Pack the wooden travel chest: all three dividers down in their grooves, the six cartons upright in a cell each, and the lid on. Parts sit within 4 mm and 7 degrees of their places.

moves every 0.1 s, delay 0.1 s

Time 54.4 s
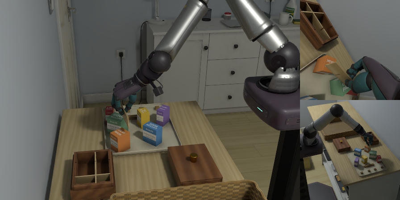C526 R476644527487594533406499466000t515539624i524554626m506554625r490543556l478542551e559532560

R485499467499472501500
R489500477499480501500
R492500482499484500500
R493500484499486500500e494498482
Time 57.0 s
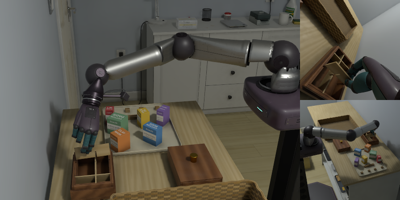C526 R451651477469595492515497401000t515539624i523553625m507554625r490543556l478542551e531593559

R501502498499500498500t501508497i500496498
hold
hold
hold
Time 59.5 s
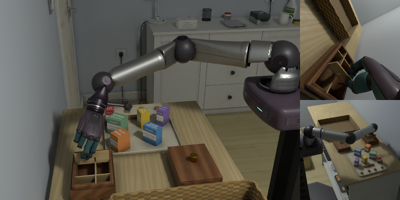C526 R450656477460591488516494401000t515539624i524554625m507554625r490543556l478542551e533597563

R501501500501500500500
R501503500502500501500
R501505500
R501506500
R501506500
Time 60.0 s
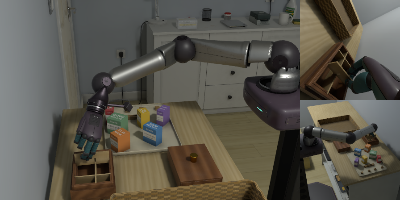C526 R450657477460591490516496401000t515539624i524554625m507554625r490543556l478542551e533597563

R501506500
R501506500
R501506501
R501506501
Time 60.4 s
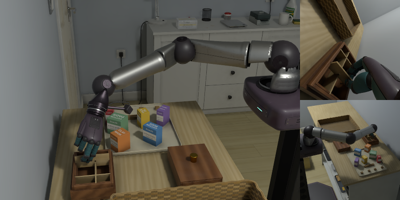C526 R450659477460591490516496401000t515539624i524554625m507554625r490543556l478542551e533598562

R501506501
R501506501
R501506501
R501506501
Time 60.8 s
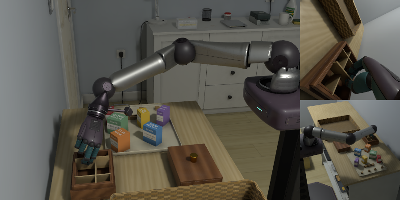C526 R451662477460591490516496401000t515539624i524554625m507554625r490543556l478542551e533599562

R501506500
R501506500
R501506500t501506498i499497499e500508498
R501505501t500502500i500499500m500499500
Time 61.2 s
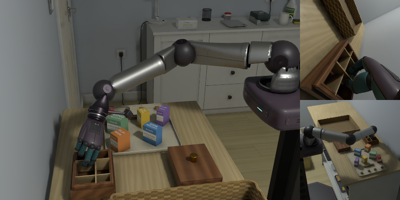C526 R451664477459591490516496401000t515539624i524554625m507554625r490543556l478542551e533600562

R501505501t500499500i500501500m500501500
Rt500497500i500503500m500503500
Rt500495500i500505500m500505500
Ri500504500m500504500
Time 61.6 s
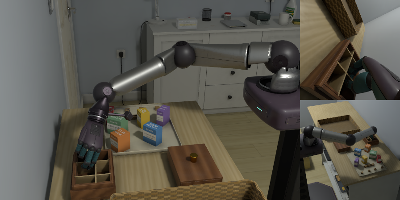C526 R451666477459591490516496401003t515537624i524555625m507556625r490543556l478542551e533602562

Rt500498500i500504500m500504500r500499502l500499501
Rt500499500r501497503l501498503
Rt500499500r500498506l501498505
R501496500r500499504l500499503
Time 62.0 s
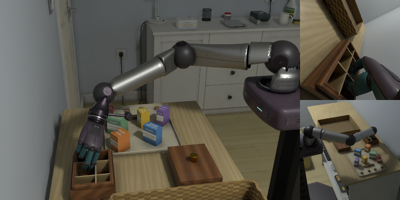C526 R451666477459591490516496401012t515534624i524560625m507561625r490541557l478540552e533602562

R501491500l500500502
R503481503500499500500t500489500i500511500m500511500r500500502l500500502
R506469508500497500500t500477500i499522500m499522500
R511461518500493500500t500479500i499521500m499521500r500500502
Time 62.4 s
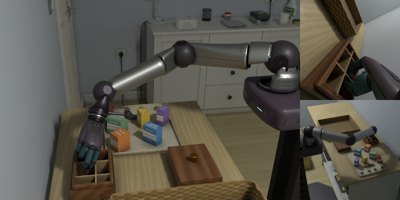C526 R451664477460591490516496401018t515531624i524563625m507564625r490540562l478539556e533601562

R520461530501487500500r500500502l501500502
R527467542502482500500t500495500r500500502e515491531
R533477551502479500500r500500502e520498536
R535487556502477500500l500500501e521502535
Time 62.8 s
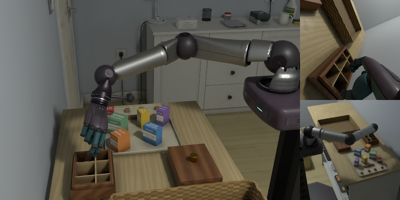C526 R455653483460591487525497403058t515511624i523584625m506584625r490540564l479539558e536595570

R536494558502476500500r500500501e522505533
R536500556502476500500
R534503552502478500500
R529506544501481500500
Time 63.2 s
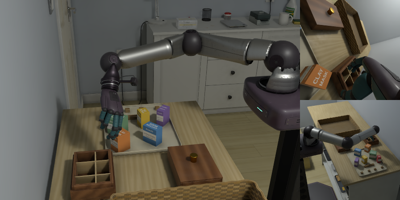C526 R467649503465591479551500414060t515509624i523584625m506584625r490540566l478539559e543596581

R521509531501487499500
R513510519501492499500
hold
hold
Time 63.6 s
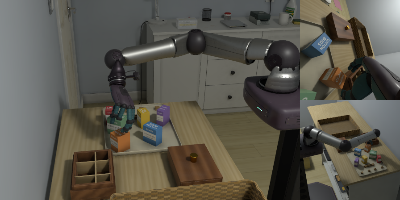C526 R474651514468591474564500424060t515509624i523584625m506584625r490540566l478539559e548597587

hold
hold
hold
R501503499
R501507499t500505500i500495500m500495500
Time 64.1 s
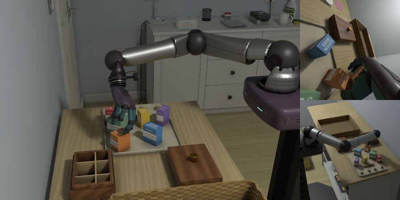C526 R475652516470592474566501425060t515509624i523584625m506584625r490540566l478539559e548598587

R501515498
R501520498t500505500i500495500m500495500
R502520499499500500500t500504500i500495500m500495500
R502516499t500504500i500495500m500495500
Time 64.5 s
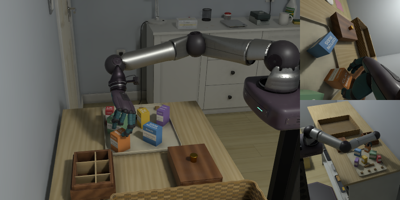C526 R475657515470592474566501425050t515514624i523579625m506579625r490540566l478539559e548599587

Rt500504500i500495500m500495500
Rt500504500i500495500m500495500
R501501500t500501500i501500500m500499500
Rt500506499i500499499m500498499r500500499l500500499
Rt501510498i500497499m500497498r500500497l501500497
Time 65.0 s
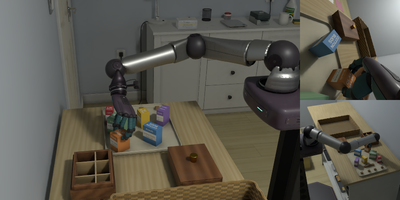C526 R475660515470591473566500425043t515516625i524574626m506574626r490540566l478539559e548602587

Rt501512498i499495499m500495498
Rr500500497l501501497
Ri499494500m500494499r500500497l501500498
R501499499l500500498
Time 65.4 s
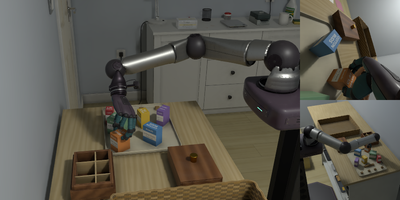C526 R475661515470591473566500425041t515518624i523574625m506574625r490540562l479540556e548602587

Rr500500497l500500498
hold
Ri500495499r500501497l500501498
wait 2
R501494499r500501498l500501498e500500500
R501487499e501497501
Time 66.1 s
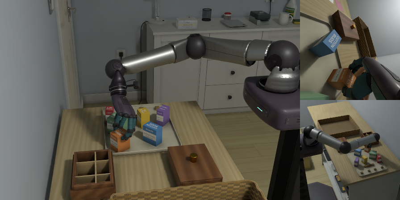C526 R475660515470591473566500425041t515518624i524574625m506574625r490541558l479541553e548602587

R499474497500501501500e500490501
R496463493500503500500t501511499r499502499e497484498
R488456484500508500500
R480457472500513500500
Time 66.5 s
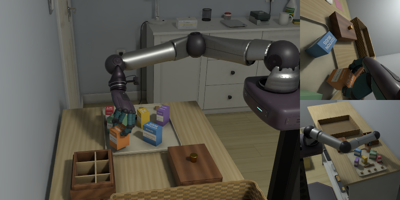C526 R475654514469591474565500424041t515518624i524574625m506574625r490542556l478541551e548599587

R471466462500519500500
R466477455500523500500
R463488451500525500500
R461495449500526501500e479490466
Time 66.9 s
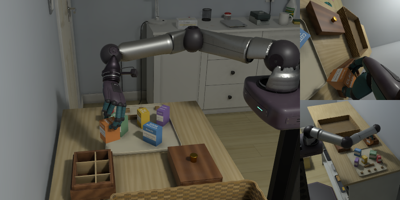C526 R466643504466592480550500414041t515518625i524574625m506574625r490543556l478541551e543592581

R463501452499525501500e479495465
R467504457499522501500
R477507468499516501500
R486509479500510501500
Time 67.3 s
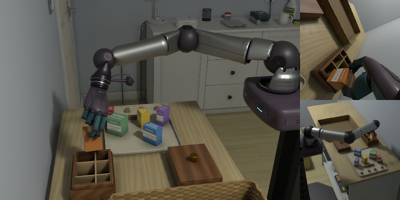C526 R454642489461592490525500403041t515518625i524574625m506574625r490543556l478541551e536589570

R494507490
hold
hold
hold
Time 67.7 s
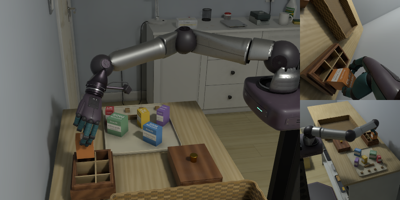C526 R450645483460591493517500401041t515518625i524574625m506574625r490543556l478541551e534589565

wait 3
R501499501
hold
hold
R501500500500501500500
R500502500500501499500
R500504500
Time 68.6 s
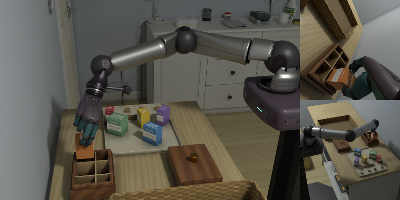C526 R450645484460591493516500401041t515518625i524574625m506574625r490543556l478541551e534589566

R500505500
R501506500
R501506500
R501506500
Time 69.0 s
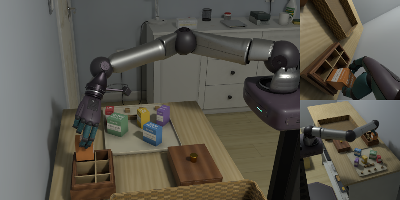C526 R449647483461592494516500401041t515518625i524574625m506574625r490543556l478541551e534590565

R501506500
R501506500
R501506500
R501506500
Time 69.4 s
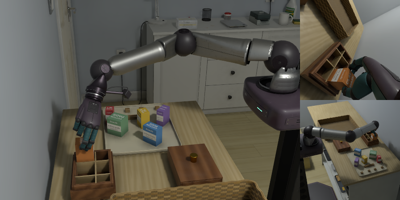C526 R450649483461592494516500401041t515518625i524574625m506574625r490543556l478541551e534591565

R501506500
R501506500
R501506500
R501506500
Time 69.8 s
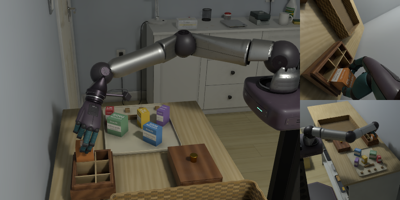C526 R449651483461592494516500401041t515518625i524574625m506574625r490543556l478541551e533592565

R501506500
R502506500
R502506500
R501506500
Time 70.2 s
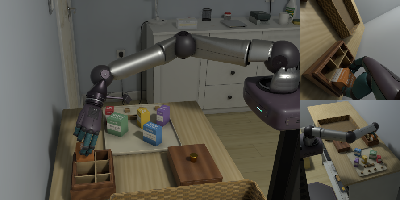C526 R449654483461592494516500401041t515518625i524574625m506574625r490543556l478541551e533593564

R501506501
R501506500
R501506500
R501506500t500506499i500497499m500498499
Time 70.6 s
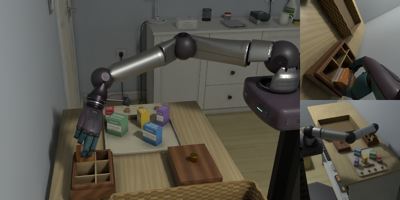C526 R450656483461592494516500401041t515518625i524574625m506574625r490543556l478541551e533595564

R501506500t499500500i500499500m500499500
Rt500498500i500502500m500502500
R501502501t500496500i500504500m500504500
Rt500493500i500508500m500508500r500499502l500499501
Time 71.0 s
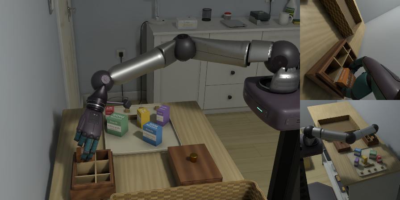C526 R450658483461592494516500401043t515517625i524574625m506575625r490543556l478541551e533596564

Rt500495500r501496504l501498505
Rm500504500r500499505l501498505
R501499500i500501500r500499503l501498504
R501498500t500501500r500501504l500500504
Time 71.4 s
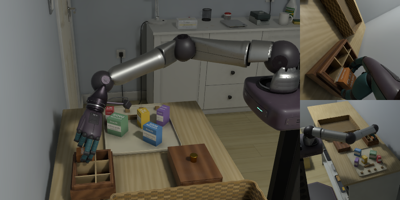C526 R450659483461592494516500401056t515511625i524582625m506582625r490541559l478540554e533596564

R501492500e498499498
R502485502500501499500t500494500i500506500m500506500r500501503l500500503e500495501
R505474510500503500500t500493500i500507500m500507500r500500502
R508466521500507500500
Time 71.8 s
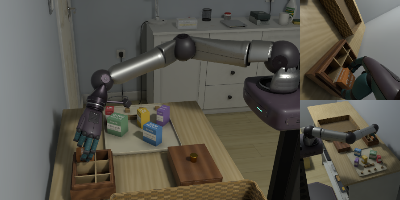C526 R450657483461592494515500401058t515510625i524584625m506584625r490542564l478539559e533595564

R514468538500511500500r500499501
R520475552500516500500r500499501e529472547
R524485562500518500500
R525492566500520500500
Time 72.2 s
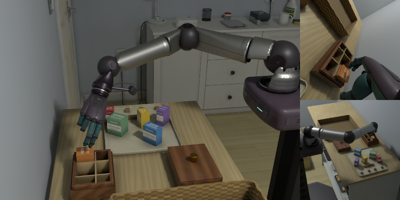C526 R452648491461592497507500400069t515505625i524589625m506589625r490541565l478539560e539587575

R526496567500520501500
R526499567500520500500
R526502567500520500500e545476536
R525505566500520500500
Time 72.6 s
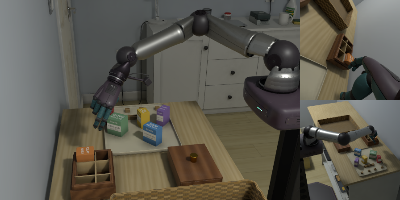C526 R461645516460591507482500402070t515504625i524589625m506589625r490540566l478539560e553577590

R524509563500519500500
R521512556500517501500
R516516541500512500500
R511516525501508500500
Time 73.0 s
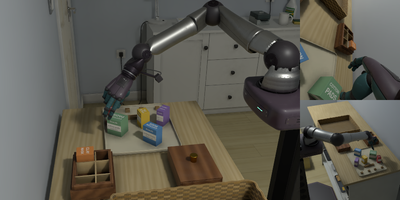C526 R468648537462591515462499408070t515504625i524589625m506589625r490540566l478539560e566570599

R506512512
R503506504
hold
R501500500500500500500
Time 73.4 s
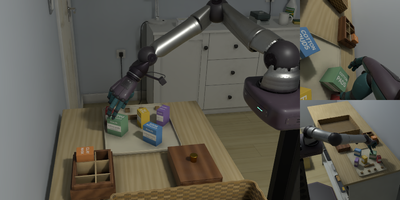C526 R471652543464591518455500411070t515504625i524589625m506589625r490540566l478539560e569568601

hold
hold
R500502500
R500507499t500504500i500495500m500495500
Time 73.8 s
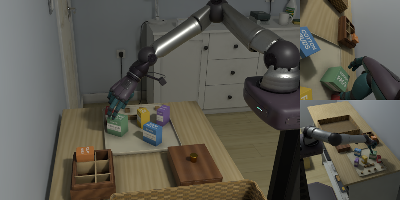C526 R471653543464591518455500411070t515504625i524589625m506589625r490540566l478539560e569569601

R500514499
R500520499t500504500i500495500m500495500
R501519499t500504500i500495500m500495500
R501515499t500504500i500495500m500495500e496512501
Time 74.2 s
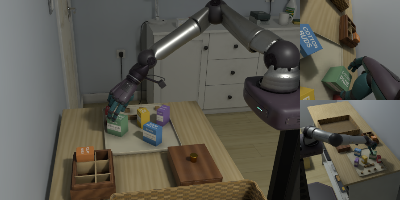C526 R470656543464591518455500411062t515508625i524584625m506585625r490540566l478539560e568570600

R501509500t500504500i500495500m500495500e499509502
Rt500504500i500495500m500495500e499506501
Rt500499500i500499500m501500500
Rt500504500i500499500m500499500
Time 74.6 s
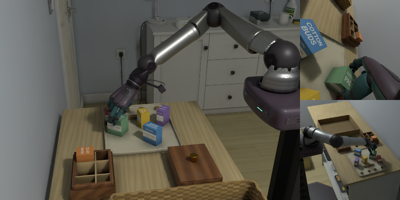C526 R470660543464591518455500411054t515511625i524580625m506580625r490540566l478539560e567573601

Rt501509499i499497499m500497499r500500498l501501498
Rt501513499i499495500m500495499r500500497
R501496499t501511499m500495499l501501497
R501490499t501512499i500493500m500493499r500500497
R501478498i500492499r500500497l500500498
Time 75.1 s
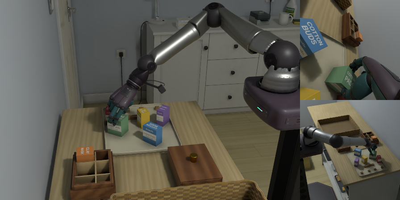C526 R470660543464591518455500411051t515513624i523579626m506579625r490540563l479540557e567573601

R500463496500501501500r500500497l500500498
R498451488500504501500i499493499r500500497l500500498
R495443477500508500500
R492445465500512500500i499494499r500501497l500501498e489434456
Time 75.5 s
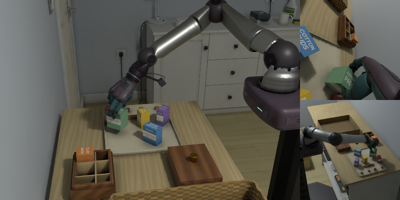C526 R470651542463591519454500411050t515513624i524578626m506578625r490540560l479540555e568567600

R489452453500516500500e482426435
R487462444500519500500e477425413
R485471438501522500500t500512499i500494499r499501499l500501498e476430396
R483478434500524500500e477446390
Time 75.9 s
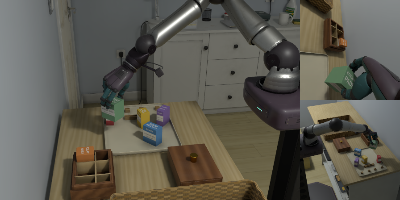C526 R467636529468591524441500420050t515513624i523578625m506578625r490541557l479541553e563544581

R482484432500525501500e479466396
R482489431500526502500r500501499e479485409
R482493430500526502500
R482497430500526502500
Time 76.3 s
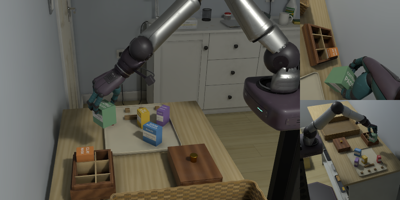C526 R461630508476591533421501438050t515513624i524578625m506578625r490542556l478542551e556530548

R482502430500525501500
R482507431500525501500
R482512432500525501500e470543437
R486520440500522501500
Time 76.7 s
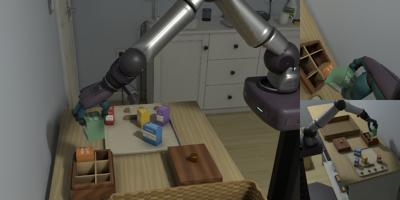C526 R455630486485591538407500463050t515513624i524578625m506578625r490543556l478542551e547536527

R490532454500517500500
R495536471500510500500
R498532486500505500500
R500522495
